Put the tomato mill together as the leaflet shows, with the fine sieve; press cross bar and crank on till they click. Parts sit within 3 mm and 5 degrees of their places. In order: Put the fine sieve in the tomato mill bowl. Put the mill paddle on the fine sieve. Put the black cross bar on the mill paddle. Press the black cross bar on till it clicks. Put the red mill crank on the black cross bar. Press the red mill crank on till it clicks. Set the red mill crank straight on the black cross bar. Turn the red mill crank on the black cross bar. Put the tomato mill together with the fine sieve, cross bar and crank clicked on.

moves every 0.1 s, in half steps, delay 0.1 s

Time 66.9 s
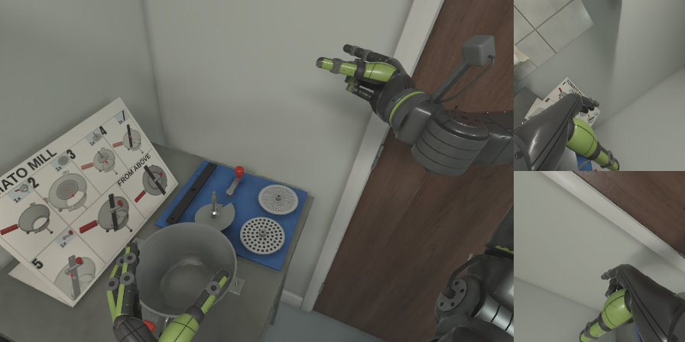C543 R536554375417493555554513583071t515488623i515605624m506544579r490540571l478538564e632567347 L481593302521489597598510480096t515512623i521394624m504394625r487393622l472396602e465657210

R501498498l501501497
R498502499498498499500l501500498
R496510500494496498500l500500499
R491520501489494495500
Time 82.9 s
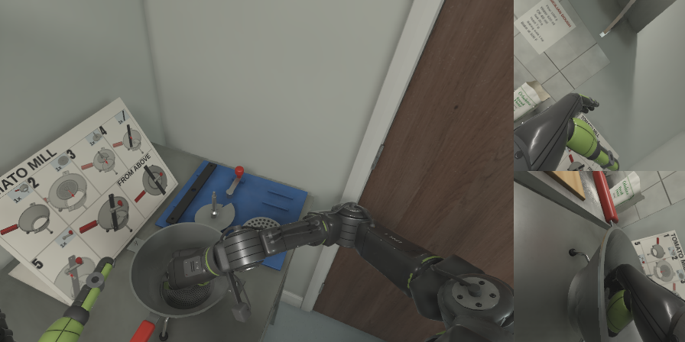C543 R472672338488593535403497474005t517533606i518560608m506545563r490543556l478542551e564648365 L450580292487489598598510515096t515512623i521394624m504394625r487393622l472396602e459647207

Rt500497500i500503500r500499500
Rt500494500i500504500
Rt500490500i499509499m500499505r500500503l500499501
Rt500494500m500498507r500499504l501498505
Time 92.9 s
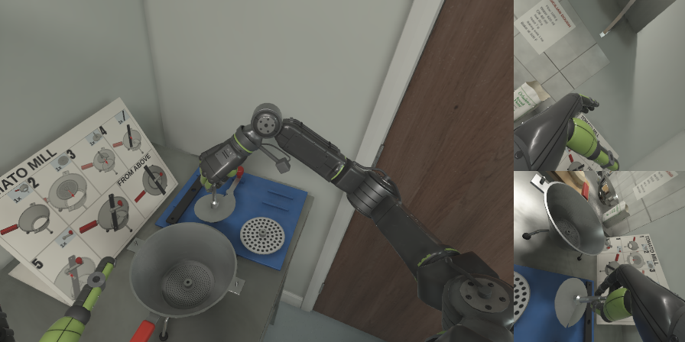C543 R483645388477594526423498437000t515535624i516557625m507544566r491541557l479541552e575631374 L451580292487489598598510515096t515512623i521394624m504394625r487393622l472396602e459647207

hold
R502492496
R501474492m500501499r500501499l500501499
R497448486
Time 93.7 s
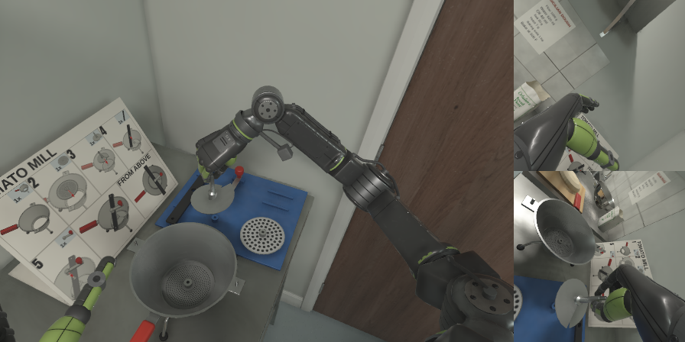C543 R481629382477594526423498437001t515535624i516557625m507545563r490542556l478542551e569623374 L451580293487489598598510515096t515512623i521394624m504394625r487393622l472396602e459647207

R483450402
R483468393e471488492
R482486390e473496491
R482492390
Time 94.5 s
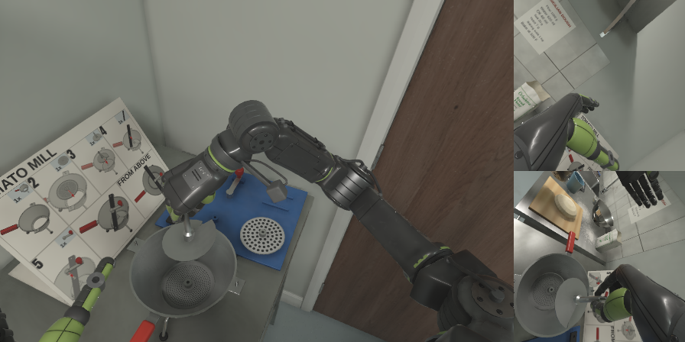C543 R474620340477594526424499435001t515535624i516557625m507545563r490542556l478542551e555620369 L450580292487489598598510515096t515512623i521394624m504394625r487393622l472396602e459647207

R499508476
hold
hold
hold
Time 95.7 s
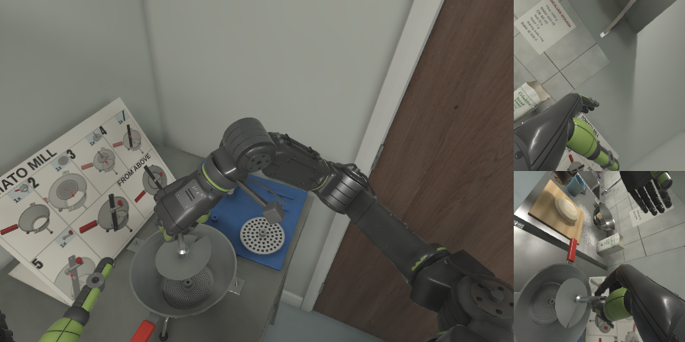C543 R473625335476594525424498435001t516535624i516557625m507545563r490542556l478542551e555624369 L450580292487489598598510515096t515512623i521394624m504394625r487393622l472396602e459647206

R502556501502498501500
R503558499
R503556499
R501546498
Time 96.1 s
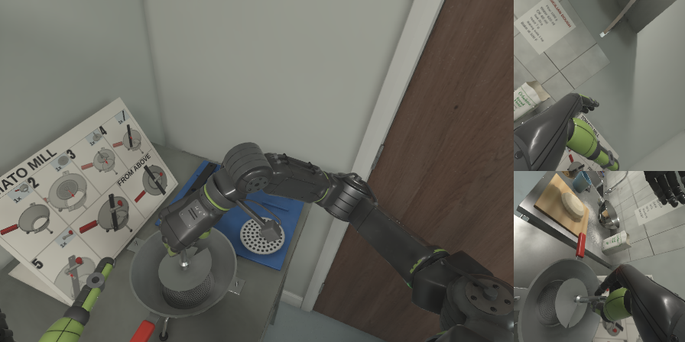C543 R473637336475594525425498434001t516535624i516557625m507545563r490542556l478542551e559632369 L450580292487489598598510515096t515512623i521394624m504394625r487393622l472396602e459647206

R501534498
R501516498
hold
Rt500513496i502486495r500501500
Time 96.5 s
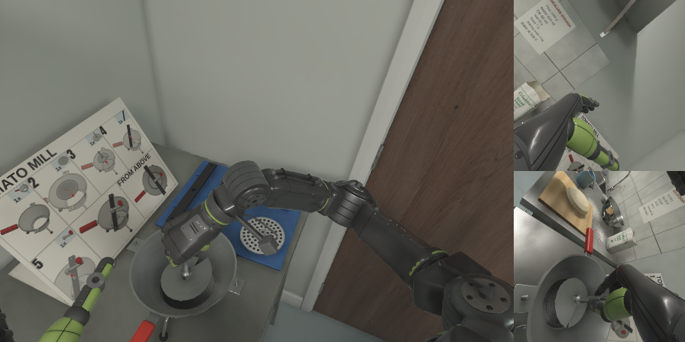C543 R473644336476594525425498434001t516535624i516557625m507545563r490542556l478542551e561634369 L450580292487489598598510515096t515512623i521394624m504394625r487393622l472396602e459647206

hold
R503498499
R503502497
R503506497502500501500
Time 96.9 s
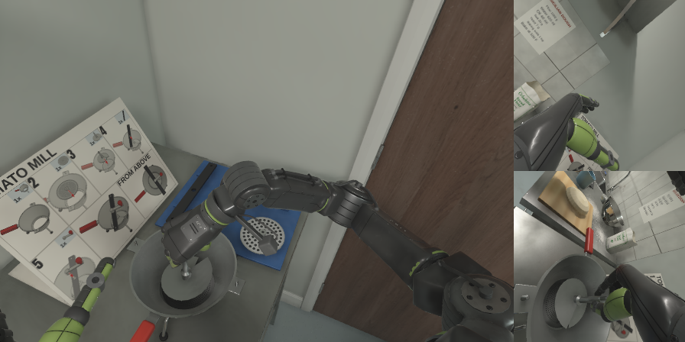C543 R473644336476594525425498434001t515535624i516557625m507545563r490543556l478542551e561634369 L450580292487489598598510515096t515512623i521394624m504394625r487393622l472396602e459647206

R502508496
R502510496
R503510497
R503510499
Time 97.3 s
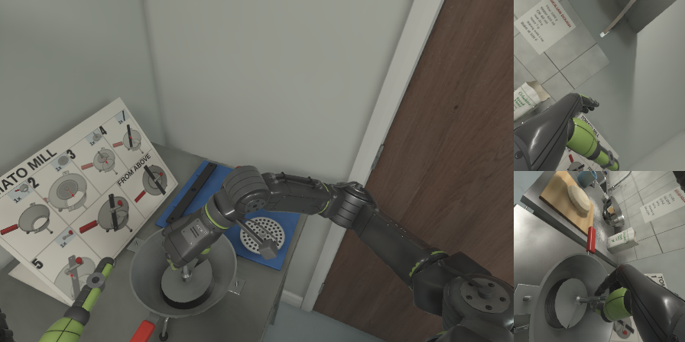C543 R473646335475593526425498434001t515535624i516557625m507545563r490543556l478542551e562636369 L450580292487489598598510515096t515512623i521394624m504394625r487393622l472396602e459647207

R503514499
R503518499
hold
Rt504513496i502487495
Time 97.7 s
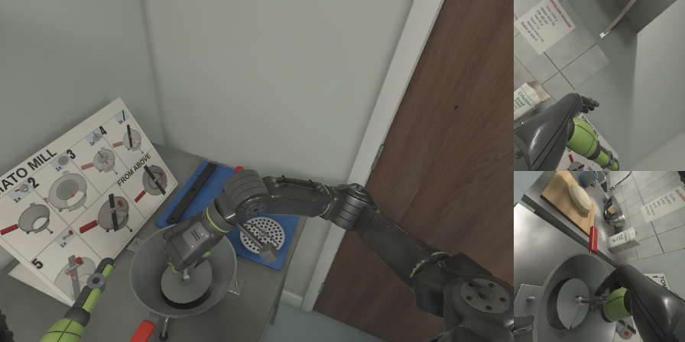C543 R473648335475593526425498434001t513535624i516557625m507545563r490543556l478542551e562637368 L451580292487489598598510515096t515512623i521394624m504394625r487393622l472396602e459647206

hold
hold
R502494501
R502482501
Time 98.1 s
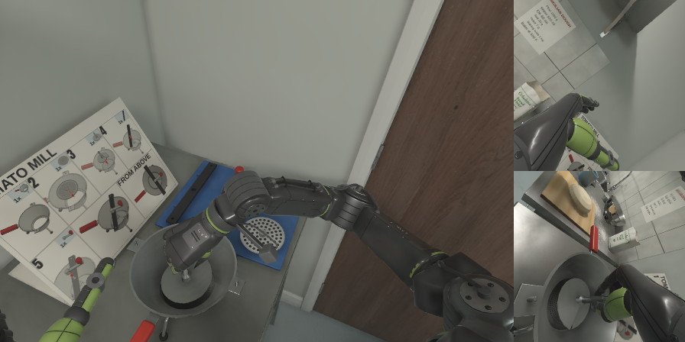C543 R473648335475593526425498434001t514535624i516557625m507545563r490543556l478542551e562637369 L450580292487489598598510515096t515512623i521394624m504394625r487393622l472396602e459647206

R501474498
R502472496
R503480497
hold
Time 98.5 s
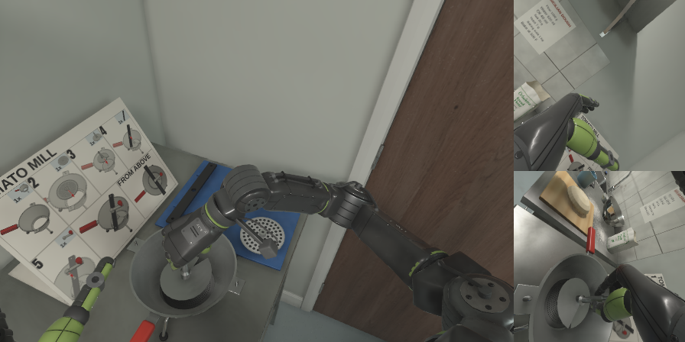C543 R473644335475593526425498434001t515535624i516557625m507545563r490543556l478542551e561634369 L450580292487489598598510515096t515512623i521394624m504394625r487393622l472396602e459647207

hold
hold
R500504500
R502508501498500499500
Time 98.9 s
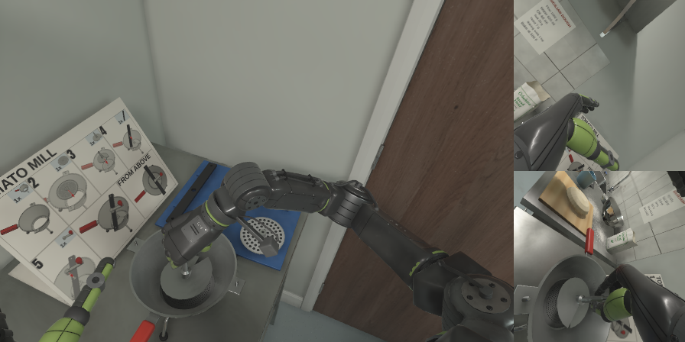C543 R473644335475593526425498434001t515535624i516557625m507545563r490543556l478542551e561634369 L450580292487489598598510515096t515512623i521394624m504394625r487393622l472396602e459647207

R502510501496502498500
R501508503
R502510501497502501500
R502512501
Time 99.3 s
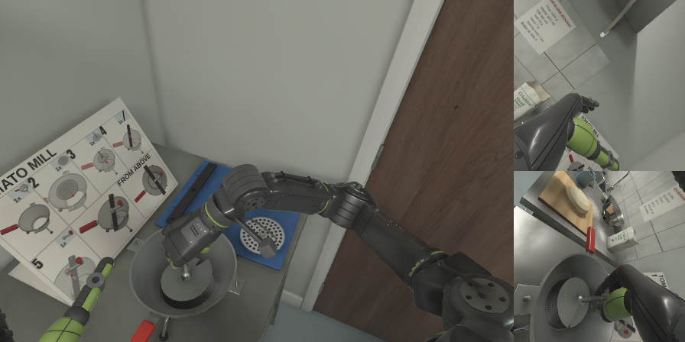C543 R473646336476594524424498435001t515535624i516557625m507545563r490543556l478542551e562636369 L450580292487489598598510515096t515512623i521394624m504394625r487393622l472396602e459647207

R503512499
R503510499
R501512498
R501512498
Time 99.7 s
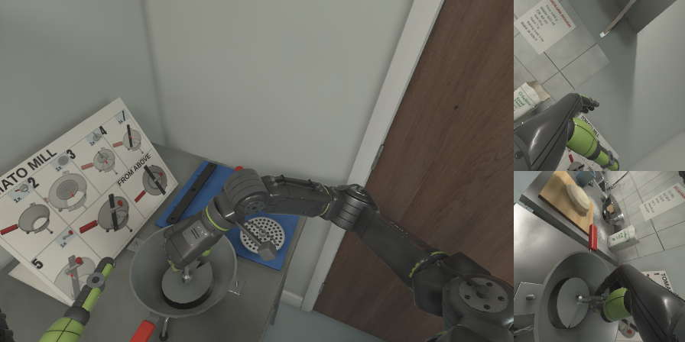C543 R473649336476594524424497435001t515535624i516557625m507545563r490543556l478542551e563637369 L450580292487489598598510515096t515512623i521394624m504394625r487393622l472396602e459647207

hold
R503500499
Rt504514496
hold
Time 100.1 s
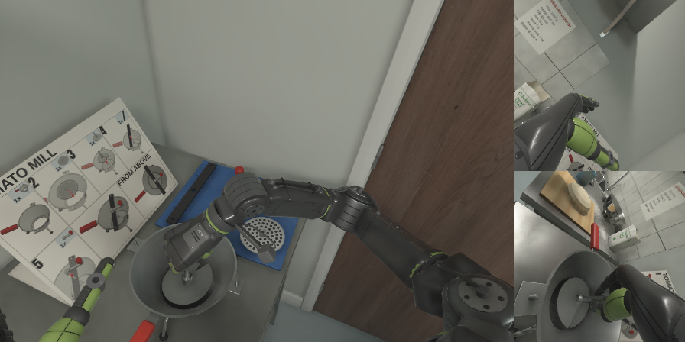C543 R473651336476594524424497435002t515534624i516558626m507545563r490543556l478542551e563638368 L450580292487489598598510515096t515512623i521394624m504394625r487393622l472396602e459647206

Rt503510497i502491497
Rt501503499i501497499
Rt500499500i500501500
Rt500497500i499503500
Rt500495500i499505500
Rt500488500i499512500m500499505r500498504l500498504
Rt500491500i499510500m500499504r500499503l500499503
Ri500506500m500499508r500498507l501498506
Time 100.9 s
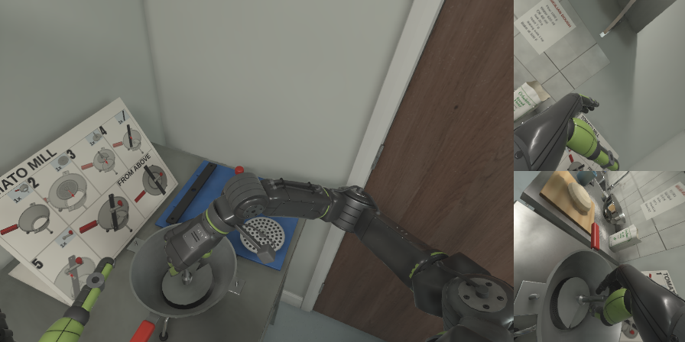C543 R473651336476594524424497435014t514526625i515567626m507544565r490542558l478541553e563638368 L450580292487489598598510515096t515512623i521394624m504394625r487393622l472396602e459647207

Rt501499500i500501500m499500506l501499503
Rm499501506r500500504l500500503
Rm500500503r500500502l500500502
Rm500500502r500500502l500499502
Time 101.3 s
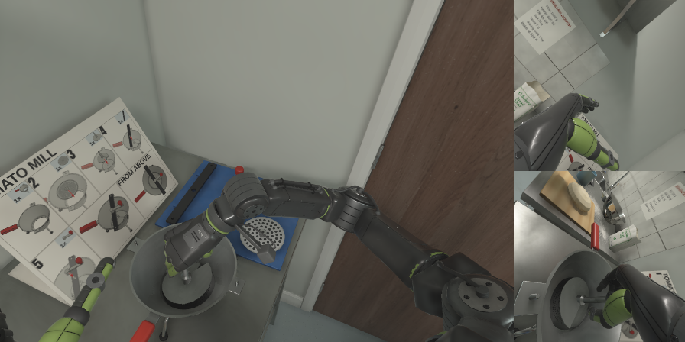C543 R473651336476594524424497435019t515523625i515570626m506544573r490541564l478540557e563638368 L450580292487489598598510515096t515512623i521394624m504394625r487393622l472396602e459647207

R501494498l500500501
R501482498m500500501l501500501
R503468499r500500501
R503458497
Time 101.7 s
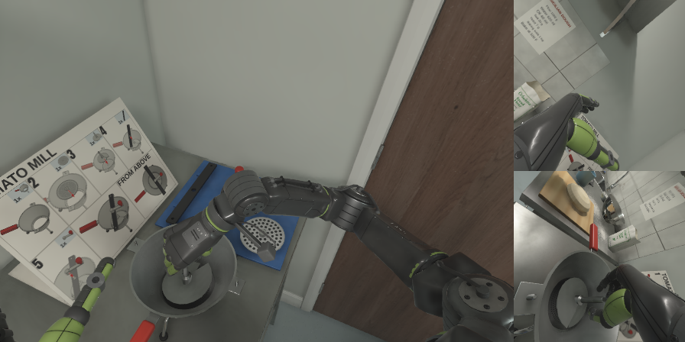C543 R473648336476594524424497435018t515523625i515570626m506543574r490541566l479539559e562637369 L450580292487489598598510515096t515512623i521394624m504394625r487393622l472396602e459647207

R502454496
R501458498
R503468499
R503482499
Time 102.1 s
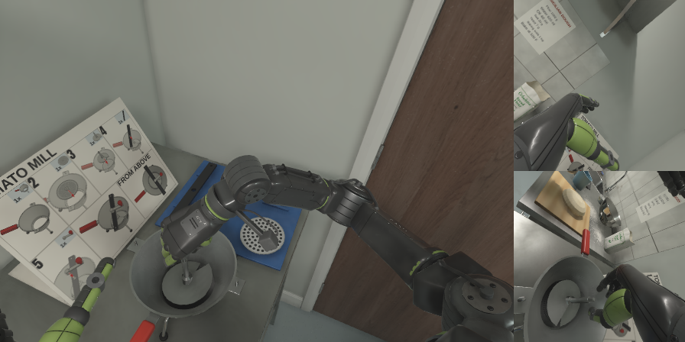C543 R473640336476594524424497435018t515523625i515570626m506543574r490541566l479539559e560633369 L450580292487489598598510515096t515512623i521394624m504394625r487393622l472396602e459647207

hold
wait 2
Rt500499500i500502500m500500501
Rt500492502i501510502m499501512
Rt499479501i502522501m498511532
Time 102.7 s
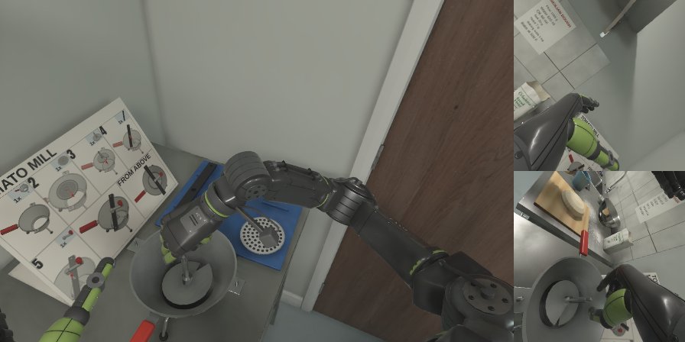C543 R473639336476594524424497435022t515521625i515574626m506543578r490541566l479539559e559632369 L450580292487489598598510515096t515512623i521394624m504394625r487393622l472396602e459647207

Rt500471499i505526499m498539546
Rt500474497i504522498m500559536
Ri506514497m502545516
Rt500493498m502527502
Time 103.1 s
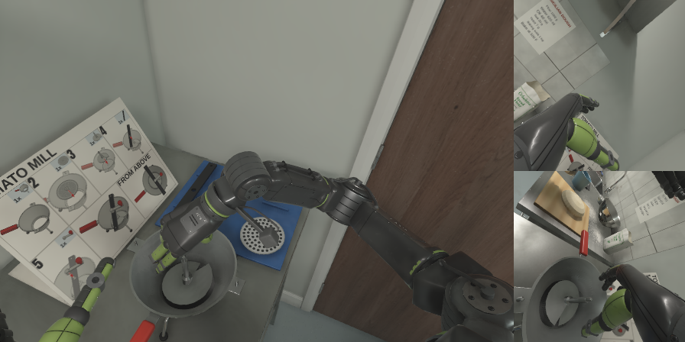C543 R473639336476594524424497435095t515490624i521603625m505596626r490541566l479539559e559632369 L450580292487489598598510515096t515512623i521394624m504394625r487393622l472396602e459647207

hold
Ri501501500
hold
hold
hold
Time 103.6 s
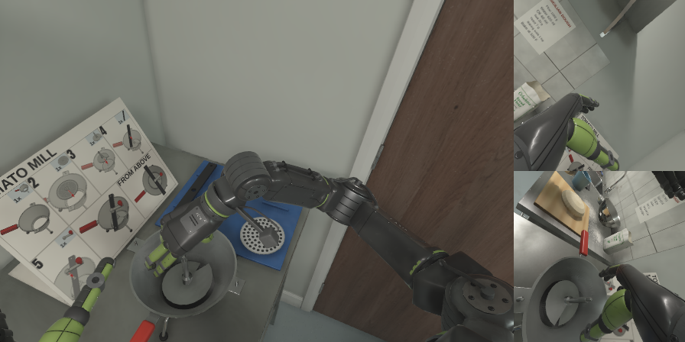C543 R473639336476594524424497435096t515488623i524606624m506606625r490541566l479539559e559632369 L450580292487489598598510515096t515512623i521394624m504394625r487393622l472396602e459647207

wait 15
R500498515500510500500t500512501i500490501m500493500
R497498532498518499500t500517501i500484501m500488500
R496498550498526499500t500515501i500486501m500488500
R495498563498532499500t500513500i500488500m500488500
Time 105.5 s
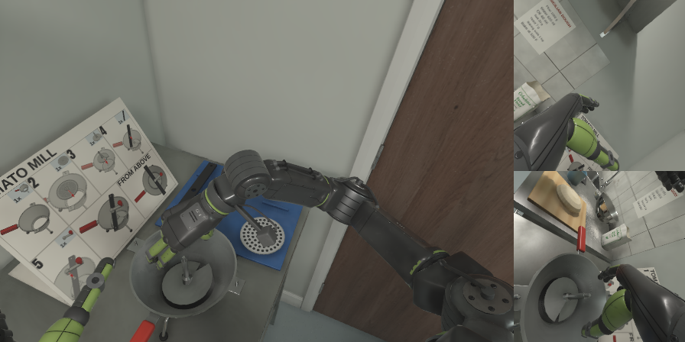C543 R473639341479594525419497442078t515501624i524593625m506597625r490541566l479539559e561632369 L450580292487489598598510515096t515512623i521394624m504394625r487393622l472396602e459647207

R493502573500536500500t500514500i500488500m500488500
R493506577500538500500t500512500i500489500m500488500
R493510584500540500500t500504500i500495500m500488500
R491514587498540499500t500502500i500496500m500495500e507492505
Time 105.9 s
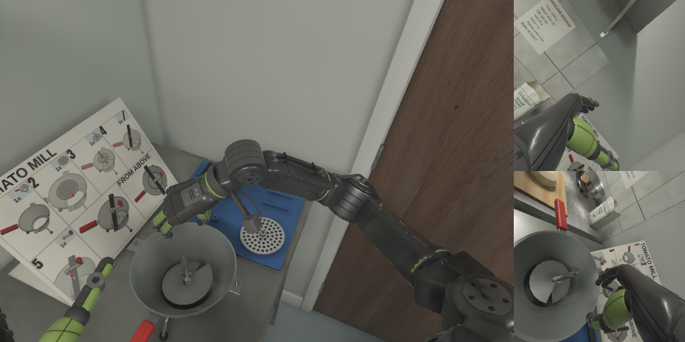C543 R471640357486595529406497466049t515516624i524579626m506582625r490541566l479539559e563631370 L450580292487489598598510515096t515512623i521394624m504394625r487393622l472396602e459647207

R489520591498538499500t500498500i500499500
R490524596500538500500t500503500i500497500m500499500r500500499
R491530598500536500500t500502500i500499500m500497500r500499500
R491536598500536500500t500504500i500497500
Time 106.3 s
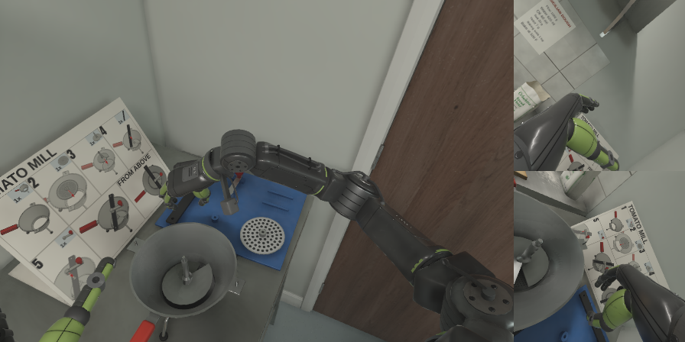C543 R469645378496595530400497495045t515517624i524576626m506578625r490541566l479539559e563630371 L451580292487489598598510515096t515512623i521394624m504394625r487393622l472396602e459647207

R491538598500534500500t500499500i500499500m501500500
R489538597500534500500t500499500i500501500m501500500
R489536593500532500500t500499500i500501500r500501500
R490536585502530501500m500499500
